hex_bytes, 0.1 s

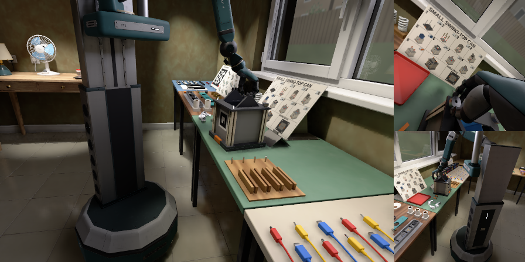R 249 192 986, 0 100 5, 100 0 0, 17, tips 12 29 124, 24 61 125, 6 59 123. Base. Camera 1095, 2 36 93, 100 -5 0

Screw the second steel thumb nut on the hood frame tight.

7FA8067FA7C290095CFAB800800800800800800800800800800800800
